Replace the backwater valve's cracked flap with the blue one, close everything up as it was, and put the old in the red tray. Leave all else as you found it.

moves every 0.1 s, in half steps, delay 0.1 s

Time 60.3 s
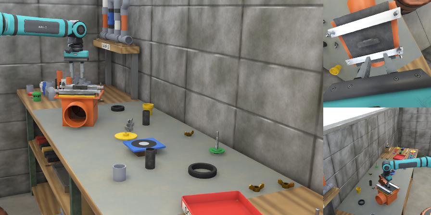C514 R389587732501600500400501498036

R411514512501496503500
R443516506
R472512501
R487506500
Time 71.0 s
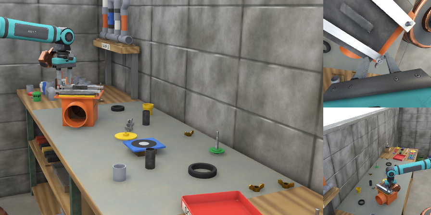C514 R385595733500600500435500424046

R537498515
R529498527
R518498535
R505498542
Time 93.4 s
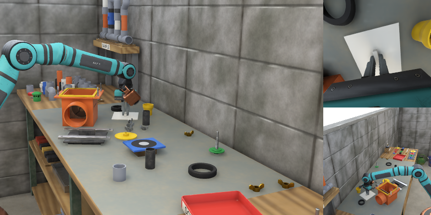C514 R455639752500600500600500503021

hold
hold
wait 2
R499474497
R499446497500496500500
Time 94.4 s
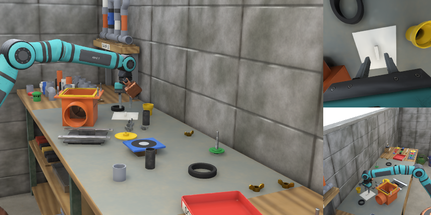C514 R455622751500600500598500519029

R453340471500418500500
R435352461500418500500
R409376446500418500500
R388402433500418500500
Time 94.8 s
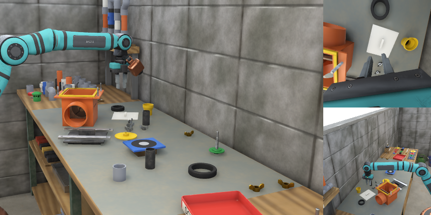C514 R445594746500600500575500567026

R370438422500416500500
R359466417500416500500
R356486413500418500500
R357496416500420500500
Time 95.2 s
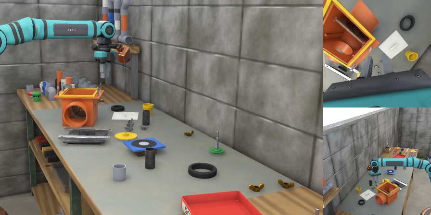C514 R426586734500600500540500592026

R377506427500430500500
R403518442500444500500
R439526462499466502500
R467530480
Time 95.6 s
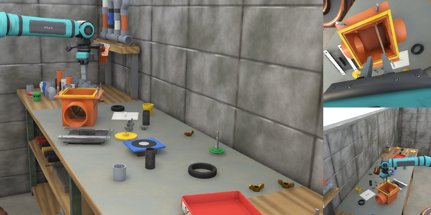C514 R406588722501600500501500600026

R486522491
R495510496
hold
hold
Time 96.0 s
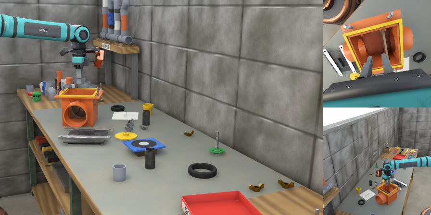C514 R403592721500600500497500600026

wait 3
R498508512
R497524527
R498550544
R496570549
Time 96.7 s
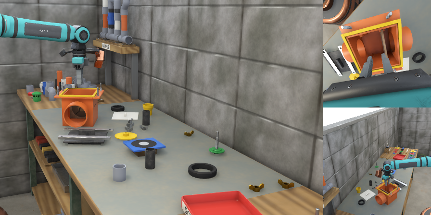C514 R403594724500600500497500600026

R498586537
R497586520
R498572506
R498548499
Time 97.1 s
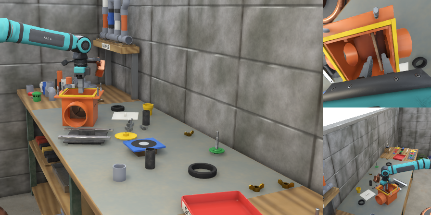C514 R403608730500600499497501600026

R499524497
hold
hold
R498498499
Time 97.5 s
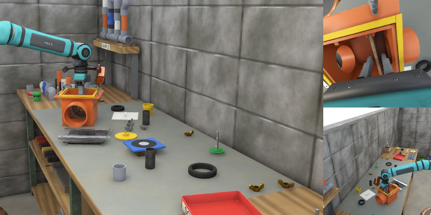C514 R403613730500600500497500600026

R496498499501500498474
hold
hold
R499496497
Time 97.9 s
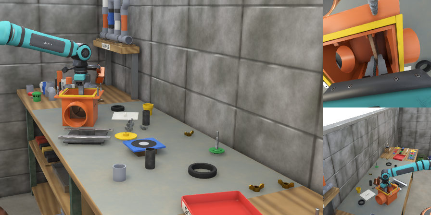C514 R403614730500600500497500600007

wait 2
R499472497
R499446497
R499416497
R499400497
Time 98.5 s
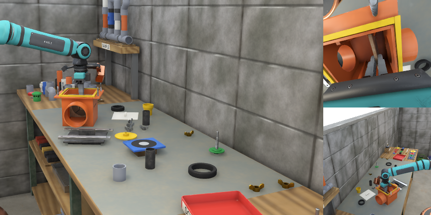C514 R403609730500600500497500600007

R498390499
R498384499
R498378499
R499372496
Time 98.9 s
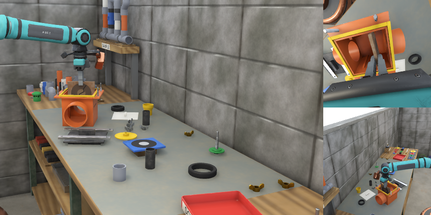C514 R403588730501600500497500600007

R506364481500504500500
R520366458498510499500
R544400420494524498500
R567444383489538496500
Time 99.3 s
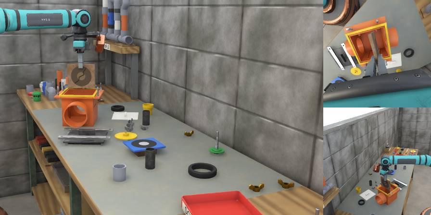C514 R406567724501600499503501600007

R582482357487548496500
R589500344485552493500
R590508340486552491500
R590512340485552489500
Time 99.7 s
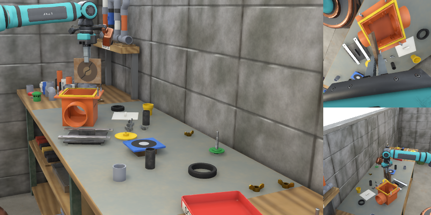C514 R421565700502600491532507595007

R590514340485552489500
R590512340486552487500
R590512340486552487500
R590510340486552485500
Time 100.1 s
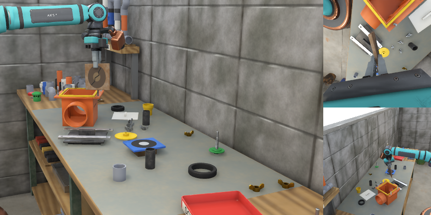C514 R437567673505598483559511580007

R590512340487552483500
R590512340487550483500
R590512340487550481500
R590512340487550481500
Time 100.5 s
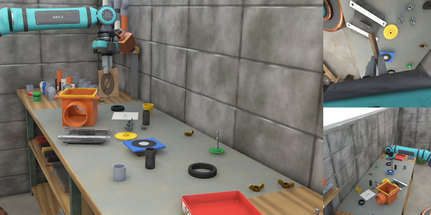C514 R452570647507596474581509558007

R592512341488550479500
R591512343488550479500
R591510343489550477500
R589512342489550477500
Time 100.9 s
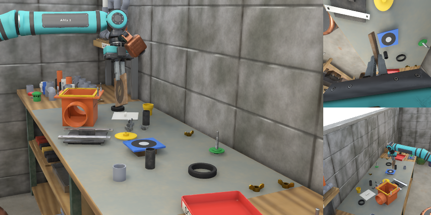C514 R468572621509594466595502531007

R590512340489548475500
R592512341490548473500
R592510341488548473500
R591512343489548471500
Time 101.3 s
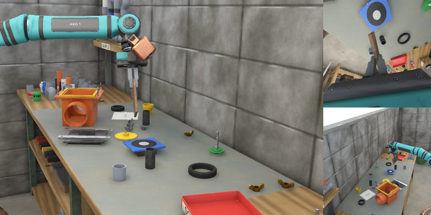C514 R483574594512590458599489503007

R591512343489546471500
R591512343491546470500
R590516345491546470500
R590520345492544468500
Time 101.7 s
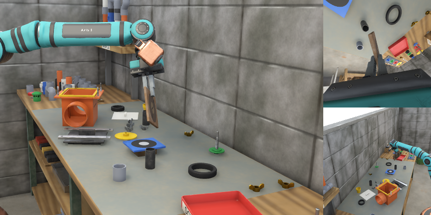C514 R499576568514586451593472477007

R590528347490544467500
R588534346491544465500
R587542350491542465500
R586548352493542466500
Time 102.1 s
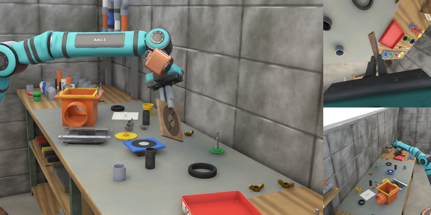C514 R512581545516581444580456459007

R587554354493540464500
R585562355492540461500
R583570359492540461500
R580574364492540461500
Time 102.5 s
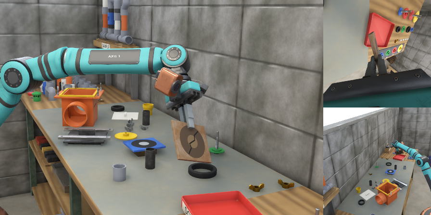C514 R527591520517576437557440444007

R579580366493538459500
R576580374494536460500
R561568394494528466500
R546552420496520475500
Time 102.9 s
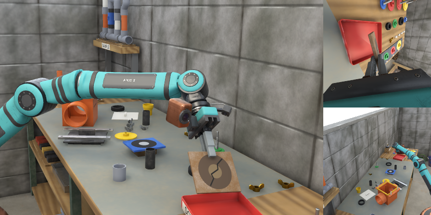C514 R542606496519569431526428435007

R529532446496512486500
R518518466
R510510482
hold
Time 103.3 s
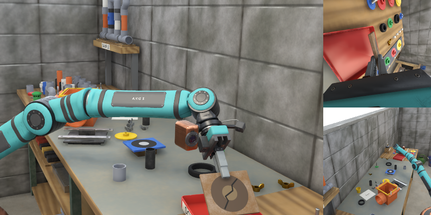C514 R547611488520567429518426435007

R498498499
hold
hold
hold
hold
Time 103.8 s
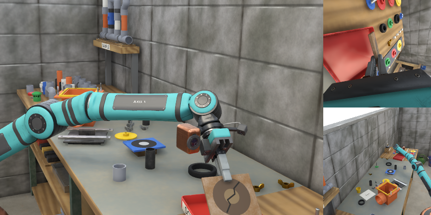C514 R547611487520567429518426435007

R496494505
R497494508
hold
hold
hold
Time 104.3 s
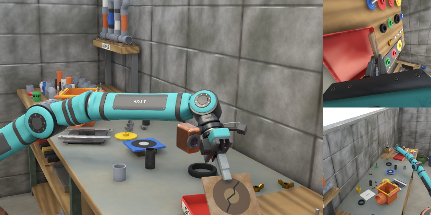C514 R547611488520567429518426435007

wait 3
R495512503498502499500
R492530504
R494544504500504500500
R494546504
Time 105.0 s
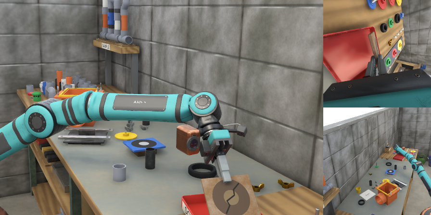C514 R547615488519567428517426436007

R497542503500502500500
R497534503
R497516503
R497506503500500500540
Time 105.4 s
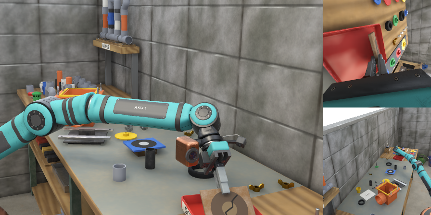C514 R546622489518567428516425435007

R497500501500500500540
R497500501500500500539
hold
hold
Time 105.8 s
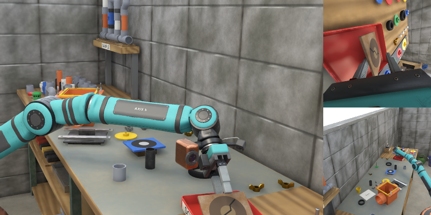C514 R546623488518567428517425435056

hold
R497498503
R494510511
R493522521
R491532527
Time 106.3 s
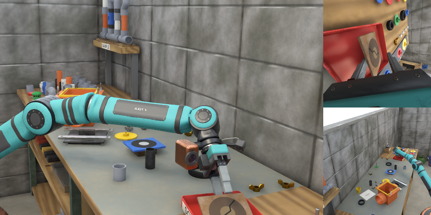C514 R546625490518567428517425435056

R491534527
R494524519
R496512511
hold
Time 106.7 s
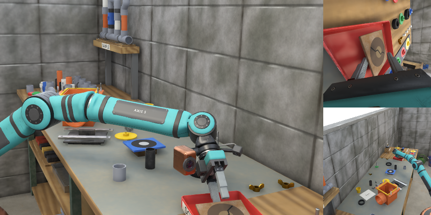C514 R545630493518567428516425436056

hold
hold
R493482515
R490464528
R488426542
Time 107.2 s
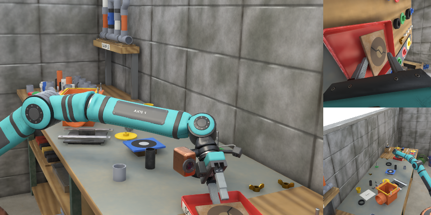C514 R545628495518567428517425435056

R485394545501496503500
R479380556497480520500
R468386569493460540487
R451412602489442558500
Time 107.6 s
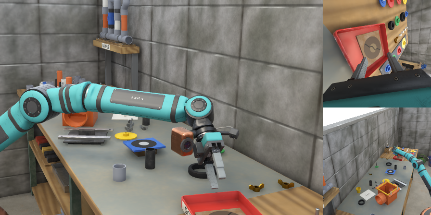C514 R542613502519567428525426437056

R435440630486432567500
R425466654485426571500
R420482661484424573500
R420492663485422571500
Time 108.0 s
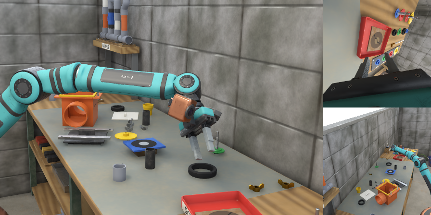C514 R530603527521569431577445468043

R420496663485422571500
R420498663483422570500
R420498663483422570500
R420500663483422568500
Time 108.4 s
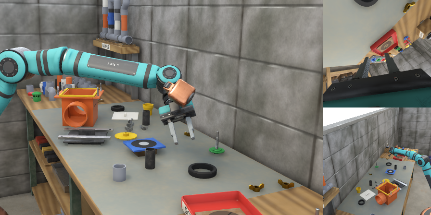C514 R517603555523571433597481513043

R419498665483422568500
R419498665482420566500
R422498664482420566500
R420498663480420565500
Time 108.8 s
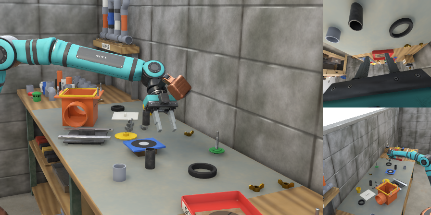C514 R503603582525573436580522556043

R422500664480420565500
R420502663480418565500
R422508662480418565500
R424528658479418563500
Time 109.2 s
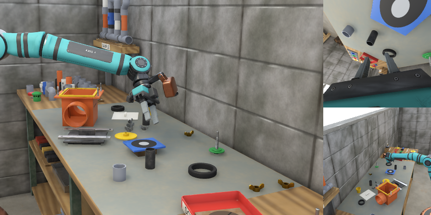C514 R492604607527574438539550577043

R429550647478420560500
R444574616480426554500
R463586578485438545500
R480580540490460530500
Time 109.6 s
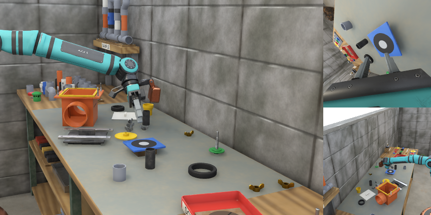C514 R480613630529575441482565574043

R492560516497480516500
R497532503500492506500
hold
hold
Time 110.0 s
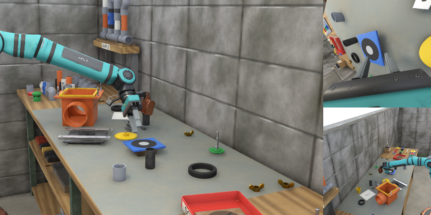C514 R479623633529576442466565568043

hold
R500498500
hold
R501498498
R501498496
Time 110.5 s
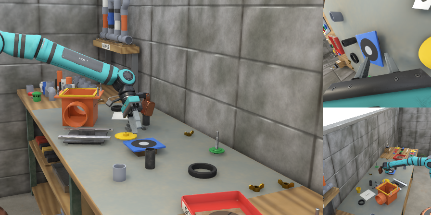C514 R479623633529577443466564568043

hold
hold
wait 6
R496498499
hold
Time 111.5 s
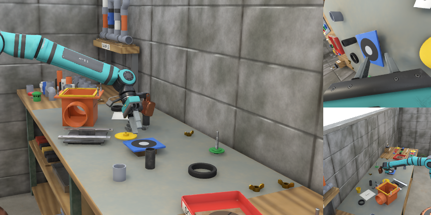C514 R479623633529577443466564568043

hold
hold
R502510488
R504524476
R510540463
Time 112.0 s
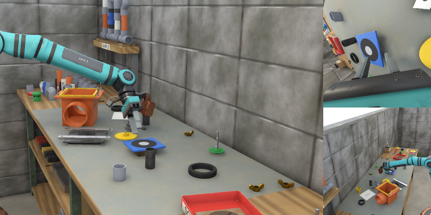C514 R479624632529577443466564568043

R512546460
R512542464
R509532473
R506518483
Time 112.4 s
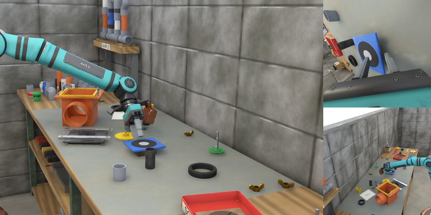C514 R482632626529577443466564569043

hold
hold
hold
R498496499500502500460
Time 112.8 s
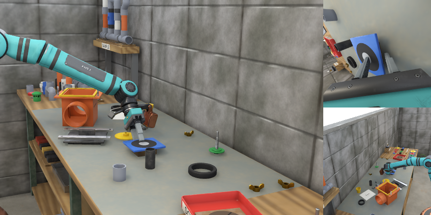C514 R482633625529577443466564569043

R498494499500502500460
R500494500500500500464
R498498499
R498500499
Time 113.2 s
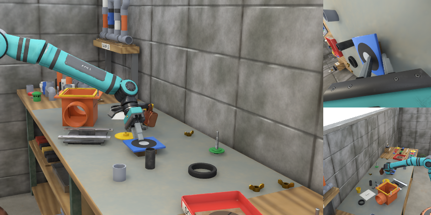C514 R482632625529576441466565568027

R499496497
R501484498
R502470494
R508470484
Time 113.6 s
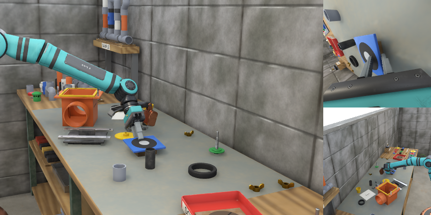C514 R482629625529575441466566567021

R513478467
R520492454
R522500448
R523492451
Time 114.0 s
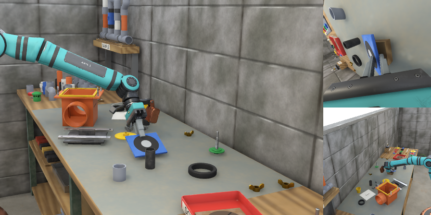C514 R486627617529576441466565568013

R520478454
R518462460
R514450465
R506438481504500501500
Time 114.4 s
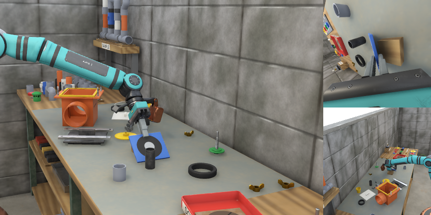C514 R489620611529576442466565568008

R498420499509500503500
R492388512521502507500
R488358517533502513500
R490338518543504517500
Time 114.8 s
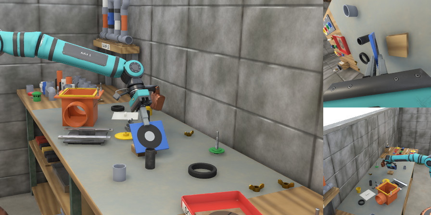C514 R488602613524585452464553576007

R487332519547504518500
R475336536549504519500
R457348559548502520500
R433374591548502520500
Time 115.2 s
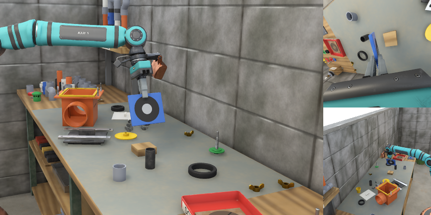C514 R485579618514596474461529587007

R414404617548502520500
R399438637548504520500
R391460647547504522500
R388476650545504522500
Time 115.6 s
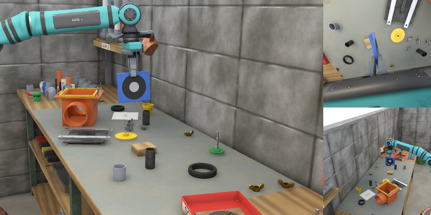C514 R467565642501600504461496592007

R389480648540504520500
R389482646527504513500
R391482643515504507500
R391484641505504504500
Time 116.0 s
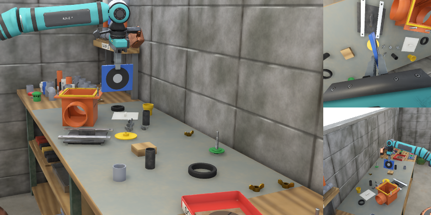C514 R451563664494598519463481591007

R391484641503506503500
R392486639
R392486639501506503500
R392484639
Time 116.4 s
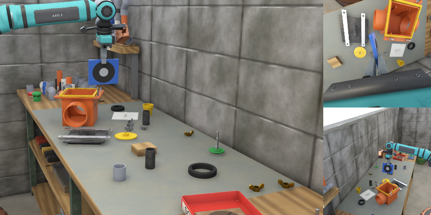C514 R434560687494598520466479592007

R392484639500504500500
R394484639500504500500
R395488636502506501500
R403506625
